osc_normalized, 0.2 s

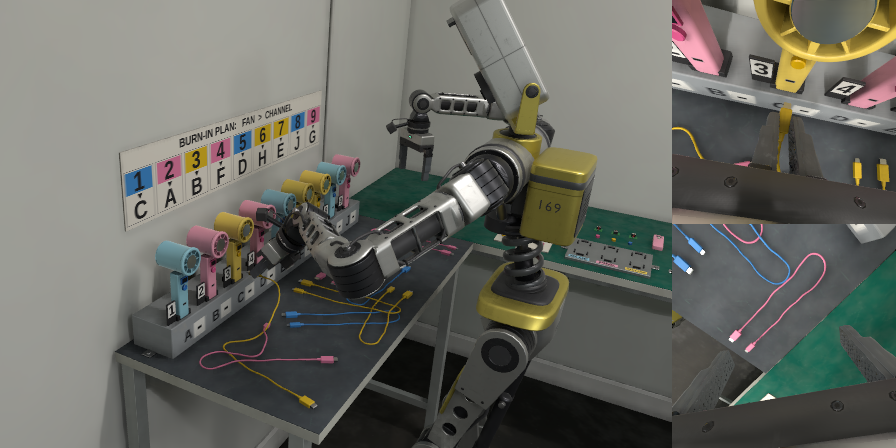R 405 -358 226, 0 0 -100, 83 -55 0, 110. L 521 277 119, 63 2 -77, 3 -100 0, 11. Base. Camera -254 1376 808, 43 -82 -39, -87 -49 6

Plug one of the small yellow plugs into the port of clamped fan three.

[0.000, 0.000, 0.000, 0.000, 0.000, 0.000, -1.00, 0.017, 0.000, -0.003, 0.000, 0.000, 0.000, 1.00, 0.000, 0.000, 0.000]
